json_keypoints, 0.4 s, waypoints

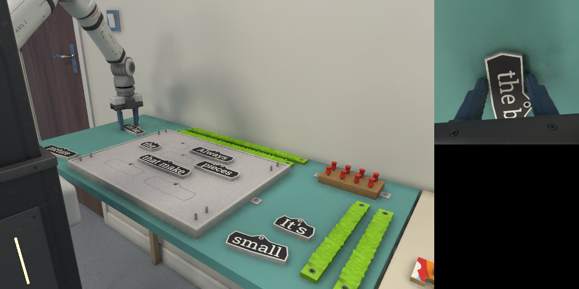R 345 -534 813, 0 0 -100, -14 -99 0, 47. Base. Camera -698 75 1183, 64 -68 -36, -73 -69 0
{"arm": {"points": [344.9, -533.7, 932.8, 350.3, -500.5, 812.8, 340.6, -566.9, 812.8]}, "base": [0.0, 0.0, 0.000]}

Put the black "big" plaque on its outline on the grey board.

{"arm": {"points": [345.1, -533.2, 938.1, 349.6, -506.2, 818.1, 341.7, -560.3, 818.1]}}
